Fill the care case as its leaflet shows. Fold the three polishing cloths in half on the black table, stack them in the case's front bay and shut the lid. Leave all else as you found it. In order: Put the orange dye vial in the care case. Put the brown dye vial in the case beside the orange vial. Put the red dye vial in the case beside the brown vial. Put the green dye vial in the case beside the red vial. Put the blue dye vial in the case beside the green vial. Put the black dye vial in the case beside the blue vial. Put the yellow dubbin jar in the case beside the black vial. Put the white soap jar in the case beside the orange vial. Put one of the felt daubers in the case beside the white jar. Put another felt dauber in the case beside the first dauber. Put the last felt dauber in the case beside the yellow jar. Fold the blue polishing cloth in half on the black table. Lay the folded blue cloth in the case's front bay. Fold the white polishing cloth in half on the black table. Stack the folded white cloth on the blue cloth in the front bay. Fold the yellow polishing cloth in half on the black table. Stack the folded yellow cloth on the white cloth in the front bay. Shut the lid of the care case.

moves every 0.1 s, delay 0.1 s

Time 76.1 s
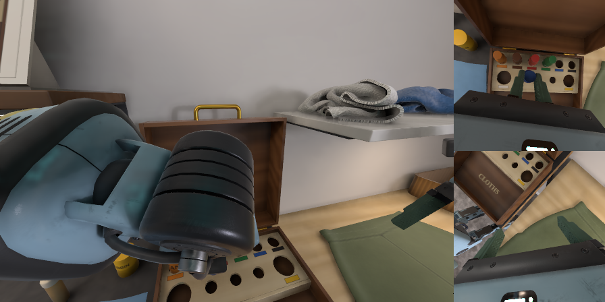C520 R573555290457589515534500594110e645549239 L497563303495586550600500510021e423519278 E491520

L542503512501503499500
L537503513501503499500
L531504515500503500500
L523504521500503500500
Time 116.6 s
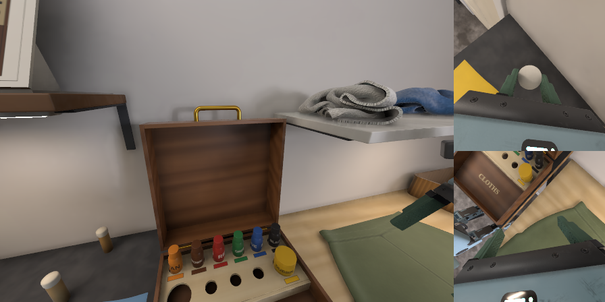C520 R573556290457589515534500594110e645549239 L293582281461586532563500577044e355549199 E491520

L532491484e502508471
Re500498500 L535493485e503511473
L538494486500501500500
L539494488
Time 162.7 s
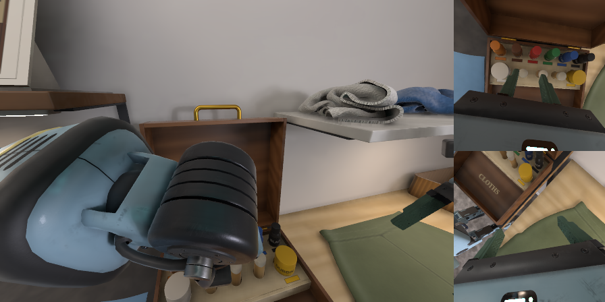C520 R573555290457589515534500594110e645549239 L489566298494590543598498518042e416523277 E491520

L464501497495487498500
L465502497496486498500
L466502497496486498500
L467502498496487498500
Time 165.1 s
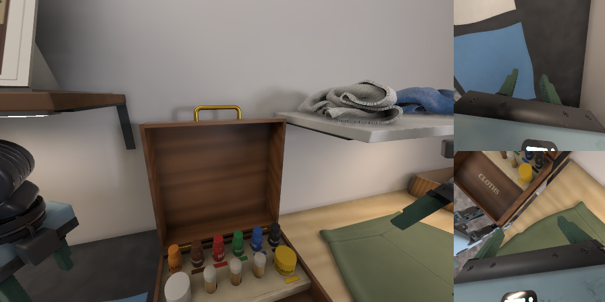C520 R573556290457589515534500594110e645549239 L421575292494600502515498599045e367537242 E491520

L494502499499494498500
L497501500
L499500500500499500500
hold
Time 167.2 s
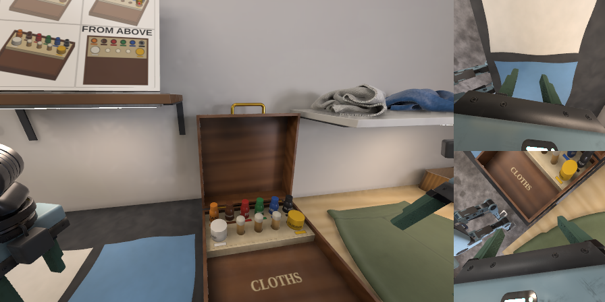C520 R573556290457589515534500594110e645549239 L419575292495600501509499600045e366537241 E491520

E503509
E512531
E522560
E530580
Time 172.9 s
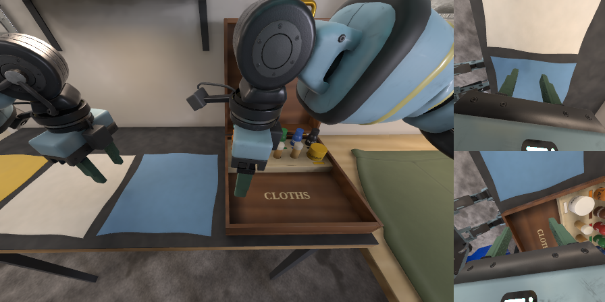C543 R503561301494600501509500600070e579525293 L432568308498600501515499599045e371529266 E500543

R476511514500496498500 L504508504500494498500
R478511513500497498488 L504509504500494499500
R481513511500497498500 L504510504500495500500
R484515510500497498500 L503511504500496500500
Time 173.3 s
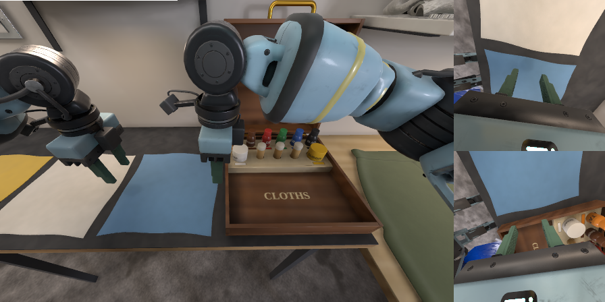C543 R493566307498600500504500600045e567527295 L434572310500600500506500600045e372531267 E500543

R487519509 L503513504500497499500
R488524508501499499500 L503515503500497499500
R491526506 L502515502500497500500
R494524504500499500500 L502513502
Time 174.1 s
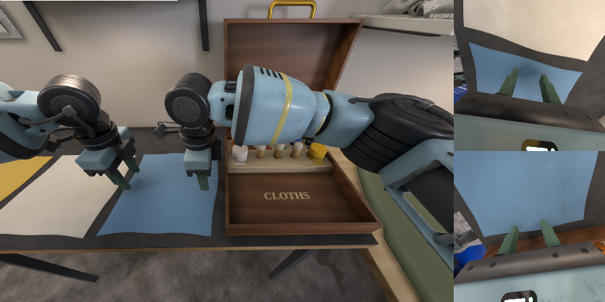C543 R486582312501600500500500600045e561534297 L435582312500600500499500600045e372535269 E500543

hold
hold
R501504500 L500504500
R501509499 L500509499
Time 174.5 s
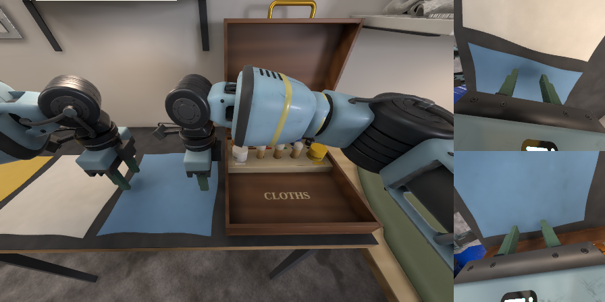C543 R486582312500600500500500600045e561534297 L435582312500600500499500600045e372535269 E500543

R501512499 L500511499
R501512499 L500511500
R501511499 L500510500
R501508500 L500508500
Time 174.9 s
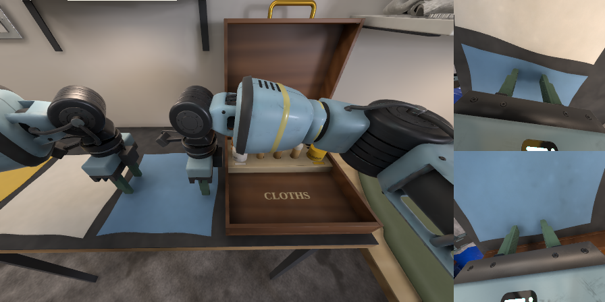C543 R486587311500600500500500600045e562536297 L435587312500600500499500600045e372537268 E500543

R500506500 L500506500
R500505500 L500505500
L500504500500500500497
hold
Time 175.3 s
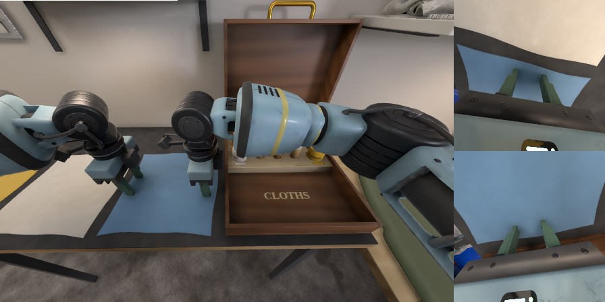C543 R486589311500600500500500600045e562538297 L435588313500600501499499600044e372538269 E500543

hold
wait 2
R500504500500500500495 L500504500500500500497
hold
hold
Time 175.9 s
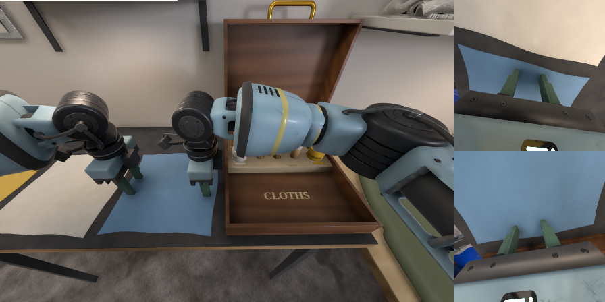C543 R486589311500600500500500600041e562538297 L435588312500600501499499600041e372538269 E500543

hold
R500504501500500500494 L499504500500500500494
hold
hold
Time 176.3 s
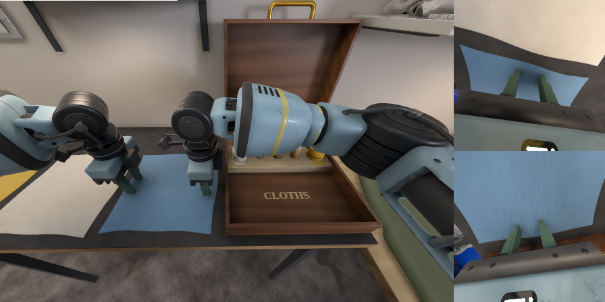C543 R486589311500600500500500600036e562538297 L435588312500600501499499600036e372538269 E500543

hold
R500504501500500499494 L500504501499500500494
hold
R500504501500500500500 L499504501500500500500
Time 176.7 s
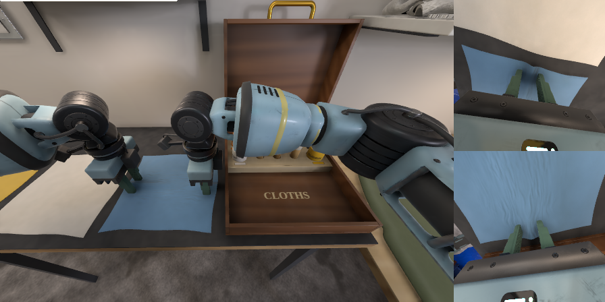C543 R486589311501600500500500600031e561538297 L435588312500600500499500600030e372538269 E500543

hold
R500504501500500500494 L500504500500500500495
hold
hold
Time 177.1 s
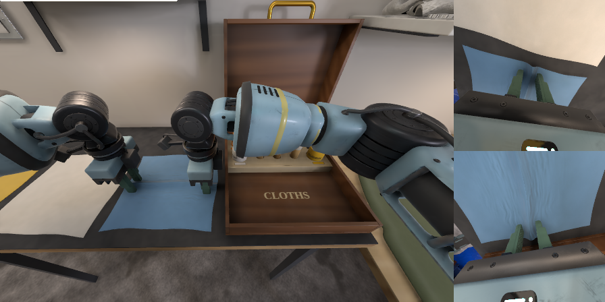C543 R486589311501600500500500600026e561538297 L435588312500600501499499600026e372538269 E500543

hold
R500504501500500500494 L499504501499500500494
hold
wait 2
R500504501500500500494 L500504500500500500495
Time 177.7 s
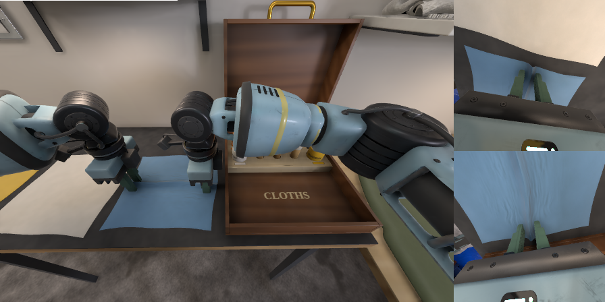C543 R486589311501600500500500600021e561538297 L435588313500600500499500600021e372538269 E500543

hold
L500504500500500500497
Le499498499
R500504501500500500492 L499504500499500499494
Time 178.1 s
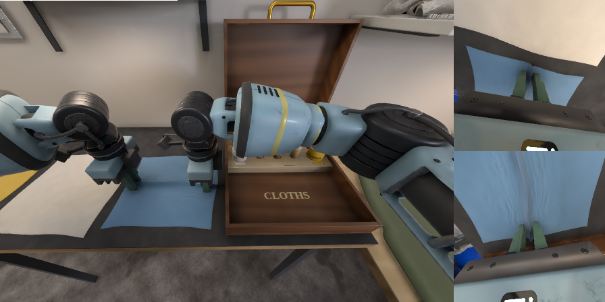C543 R486589311501600500500500600016e562538297 L435588313500600501499499600015e372537269 E500543

hold
R500504501500500500497 L499504501500500500497
hold
hold
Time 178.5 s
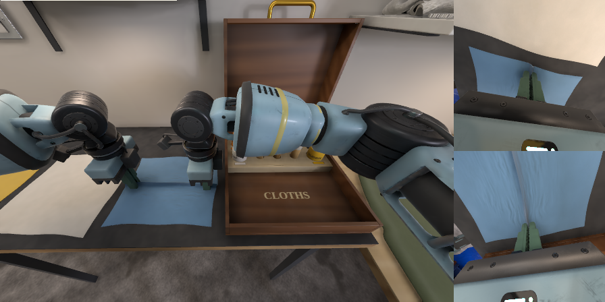C543 R486588311500600500500500600003e562538297 L435588312500600501499499600003e372537269 E500543

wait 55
R500502501 L499502500
R500499501 L499499499
R500493500 L499493498
R500486499 L500486497
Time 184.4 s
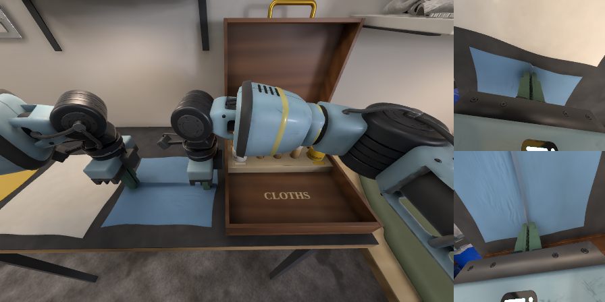C543 R486587311500600500500500600003e562537297 L435587312500600501499499600003e372536268 E500543

R500480498501500500500 L500481495499500500500
R501478497 L500479494
R501479495 L500478492
R500480493e500484498 L500479490
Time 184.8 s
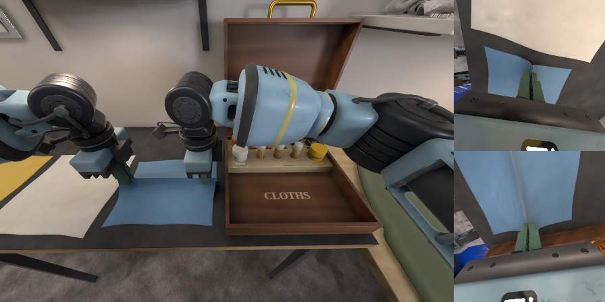C543 R487578309500600501500499600003e562533296 L435578309500600500499500600003e371533267 E500543

R500480489e500484498 L499480489
R500480487 L500480487
R501482485 L500481486
R500481484 L500481486
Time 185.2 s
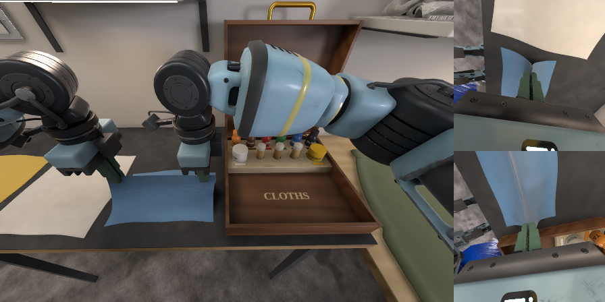C543 R487570304500600501500499600003e562528296 L435570304500600500499500600003e370530265 E500543

R500482484 L500482485
R500484485 L500484484
R500486486 L500486486
R500489488 L500489488
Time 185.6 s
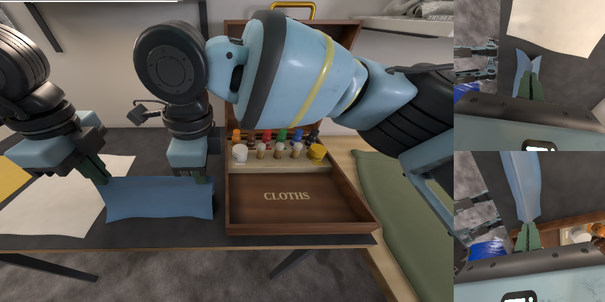C543 R486563297500600501500499600003e562524295 L435562297500600500499500600003e369528263 E500543

R500493491 L500493491
R500496495 L500495495
R500498498 L500498498
hold
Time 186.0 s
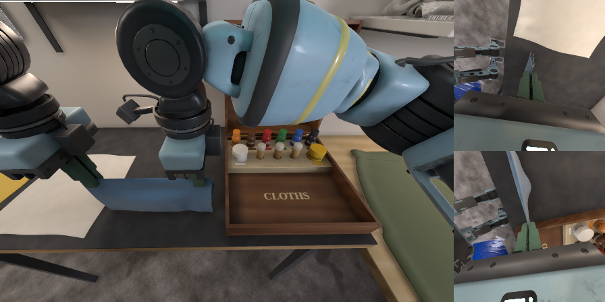C543 R486561295500600501500499600003e561522295 L435560294500600500499500600003e369527262 E500543

hold
hold
hold
hold
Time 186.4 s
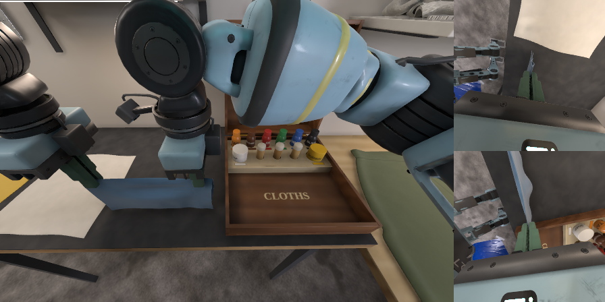C543 R486561295500600501500499600003e561522295 L435560294500600500499500600003e369527262 E500543

hold
hold
hold
hold
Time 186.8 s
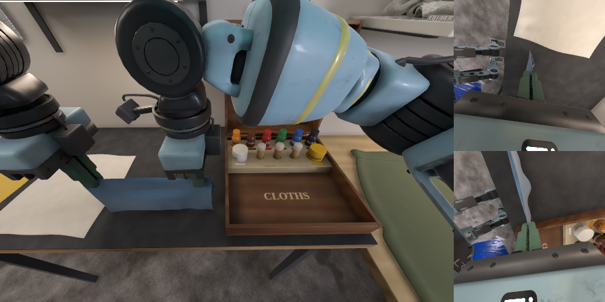C543 R486561295500600501500499600003e561522295 L435560294500600500499500600003e369527262 E500543

hold
hold
hold
hold
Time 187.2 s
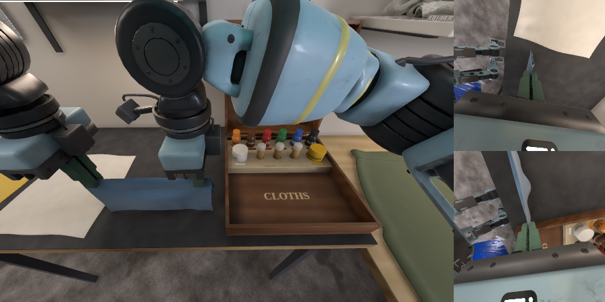C543 R486561295500600501500499600003e561522295 L435560294500600500499500600003e369527262 E500543

hold
hold
hold
hold
R501502501 L500501501
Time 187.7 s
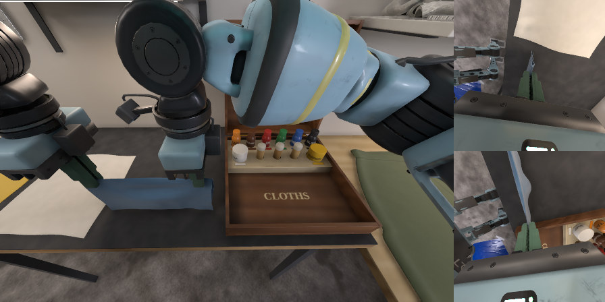C543 R486561295500600501500499600003e561522295 L435560294500600500499500600003e369527262 E500543

R501504502 L500503503
R500507505500501499500 L500507505
R500509508 L499510508e501501501
R500512510 L499512511
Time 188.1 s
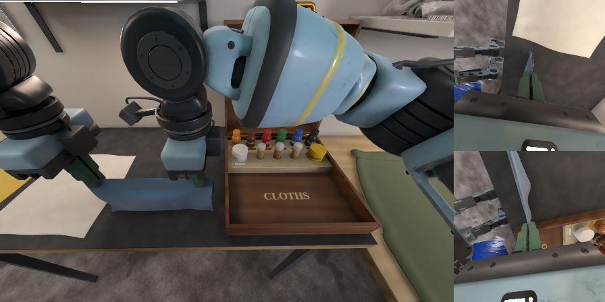C543 R486563296501600501501499600003e561524295 L435562296500600500499500600003e369527262 E500543

R500513512 L500512513
R501513514 L500513514
R501513515e502505501 L500513514
R500513515e501505501 L500513514
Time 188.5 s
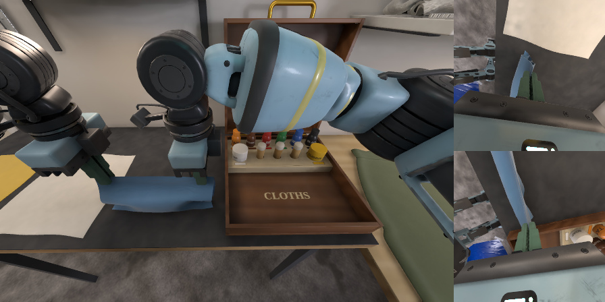C543 R487568302501600501501499600003e561527295 L435567302500600500499500600003e370529265 E500543

R500513515500500500500e500505501 L499513515
R500513514 L499513515
R500512514 L500513515501500501500
R500512515 L500513514
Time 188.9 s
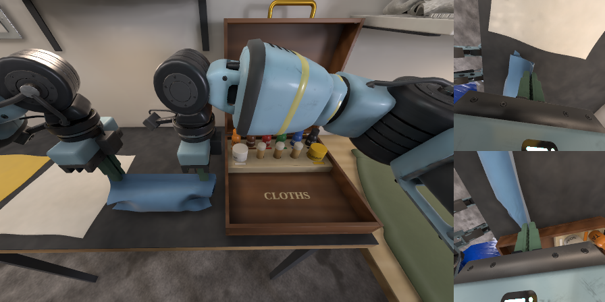C543 R487573308501600500501500600003e561530296 L435573308500600500499500600003e372531267 E500543

R500513515 L500513514
R500513514 L499513514
R500513514 L499513514
R500513514 L500513514
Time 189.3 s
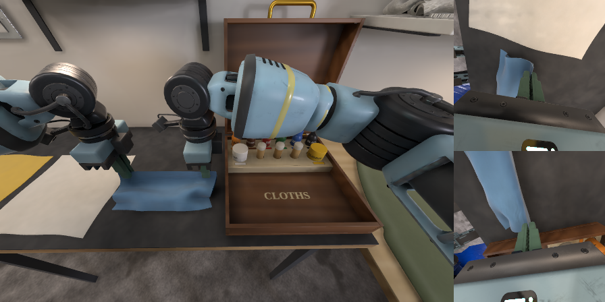C543 R487579315501600500501500600003e560533296 L435579314500600500499500600003e374534270 E500543

R500513514 L500513514
R500511512 L500511513
R500509510 L500509511
R501506507 L500506507
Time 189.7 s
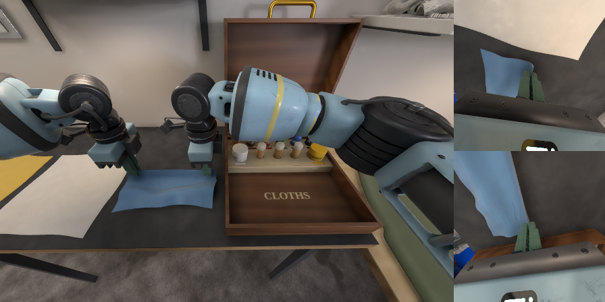C543 R487584320501600500501500600003e559536297 L435584320500600500499500600003e376536272 E500543

R500504504 L500504503
R500502502 L500502501
hold
hold
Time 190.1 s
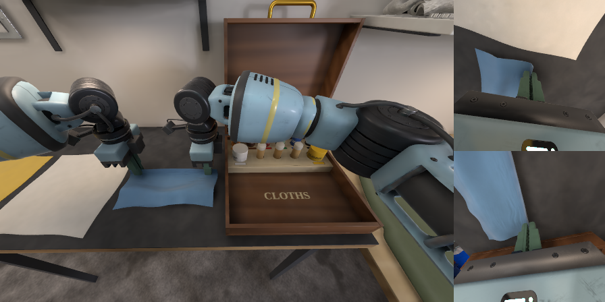C543 R487586322501600500501500600003e559537297 L435585322500600500499500600003e376536273 E500543

R500497499 L500497499e498496498
R500494497 L499494497e499493498
R501489494 L500489494
R501484492 L500484492
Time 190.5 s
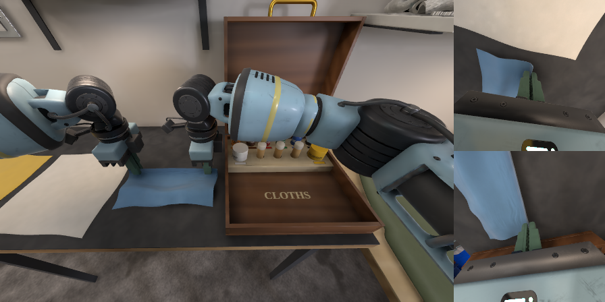C543 R487584321501600501501499600003e559535297 L435584321500600500499500600003e376534272 E500543

R500482488 L499481488
R500478485 L499478486
R500477484500499500500e504485498 L500478484500500499500
R500478484 L501478483
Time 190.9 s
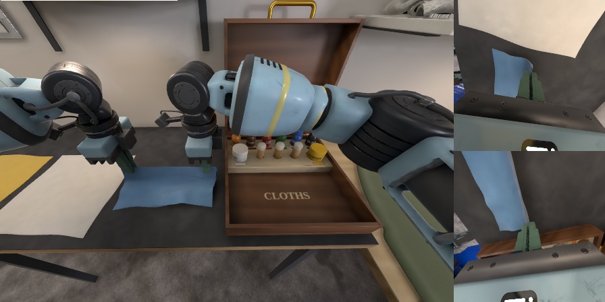C543 R487576316501600501501499600003e560530296 L435575315500600501499499600003e374531269 E500543

R500479483500500500500 L500479483
R500480481 L500480482
R500480481 L500480481
R500481480 L500480480
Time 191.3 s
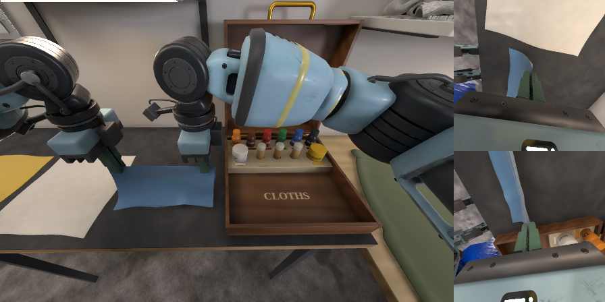C543 R486567308501600501500499600003e561526295 L435566308501600501499499600003e371528266 E500543

R501482479e502487497 L500482479
R501483478e503481495 L500484478
R500486477e503478494 L500485477e495492490
R500487477e501483495 L500487476
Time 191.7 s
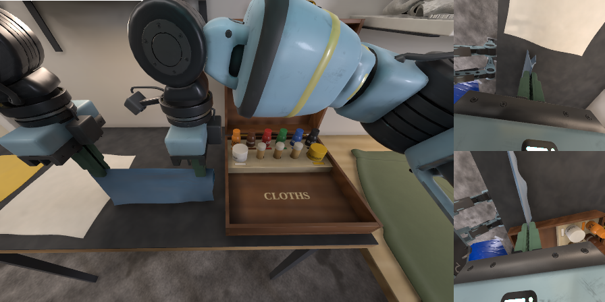C543 R487558298501600501500499600003e562517293 L435558298501600501499499600003e369525262 E500543

R500489479e501488496 L500489479
R500493482 L500492482
R500495488 L500495487
R500497492 L500497493
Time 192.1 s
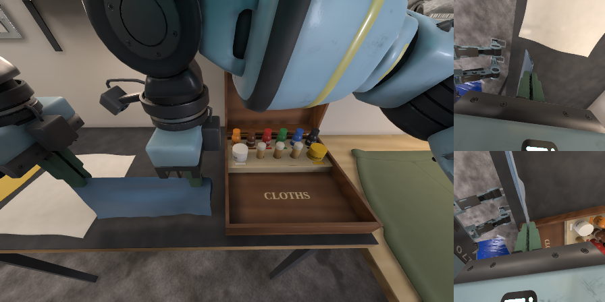C543 R486554290501600501500499600003e562514292 L435554289501600501499499600003e368523259 E500543

L500499497
hold
hold
hold
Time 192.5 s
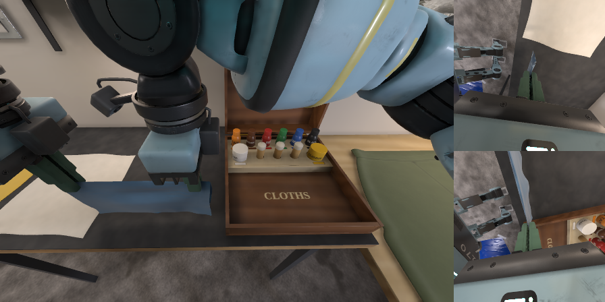C543 R486554288501600501500499600003e561514292 L435553288501600501499499600003e368523259 E500543

hold
hold
hold
hold
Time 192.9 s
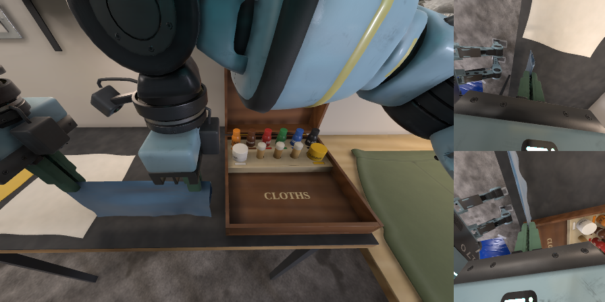C543 R486554288501600501500499600003e561514292 L435553288501600501499499600003e368523259 E500543

hold
R500502500 L500502500
R500505500 L500505500
R501509501 L499509501
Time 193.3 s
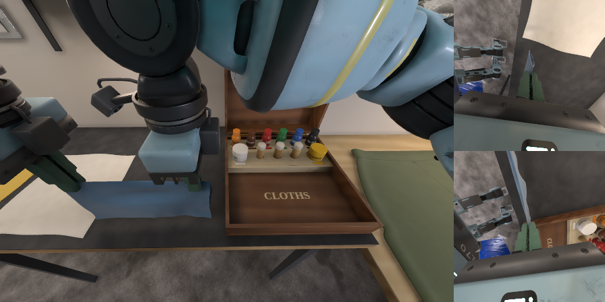C543 R486554288501600501500499600003e561514292 L435554288501600501499499600003e367523259 E500543

R501512502 L499513502
R500515503 L499515504
R500516506 L500516506499500500500
R500514510 L500514510
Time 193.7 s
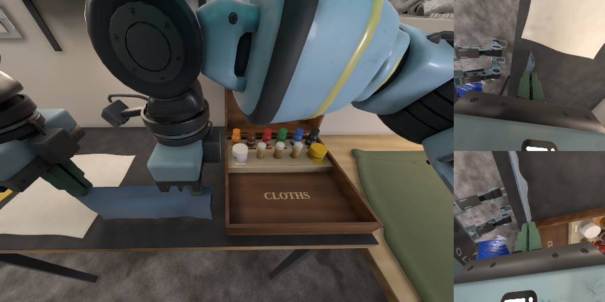C543 R486560289501600501500499600003e562518293 L435560289501600501499499600003e367526259 E500543

R501512514 L500512514
R501509517 L500509517
R500506519 L499507518e504498505
R500504519500500500500 L499505519e505497506
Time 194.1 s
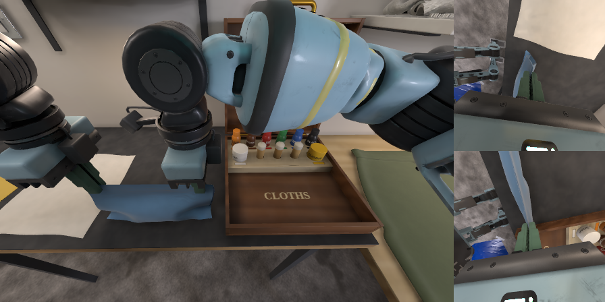C543 R487565296501600500500500600003e562521294 L435565296501600500499500600003e368528262 E500543

R500504518 L500504519e505502508
R500506518 L500506518e507502509
R500507518 L500507518501500501500e506501508
R500508518 L500507518e505504508
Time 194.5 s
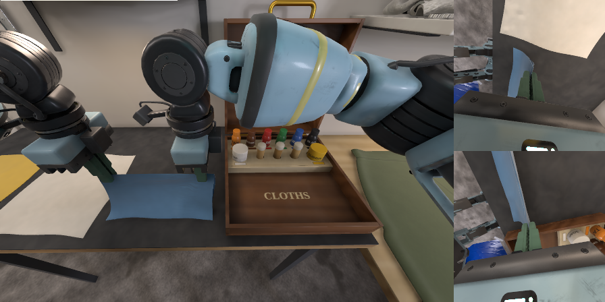C543 R487567304501600500500500600003e562523295 L435567304500600500499500600003e371528265 E500543

R500508517 L499508517e505503507
R500510516 L499510517e505504507
R500511516 L500511516e506505508
R500512515 L500512515e504505506
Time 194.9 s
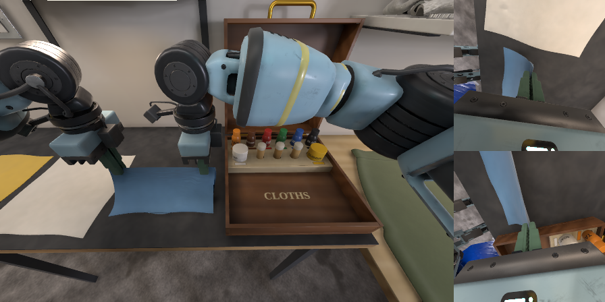C543 R487571311501600500500500600003e561526295 L435571311500600500499500600003e373530269 E500543

R500512514 L500513514
R500513514 L500514513
R500515512 L499514512
R500516511 L500515512
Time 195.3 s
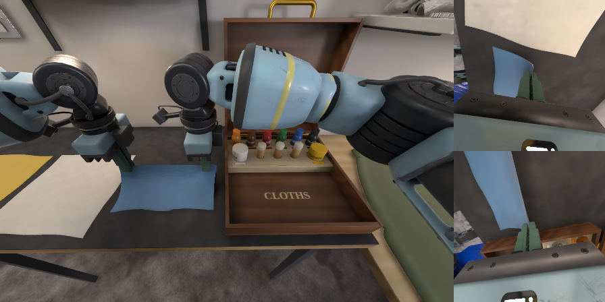C543 R487577318501600500500500600003e560530296 L435577317500600500499500600003e375532271 E500543

R500515510e500505500 L500516510
R501514508 L500515508
R501512506 L500512506
R500510504 L499509504
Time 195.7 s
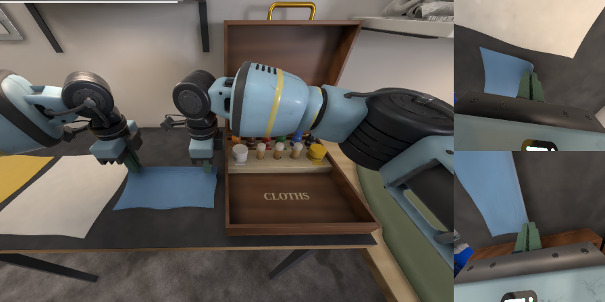C543 R487584322501600500500500600003e559533297 L435584322500600500499500600003e376536273 E500543

R500505503 L499505503
L500502501
hold
L500500500
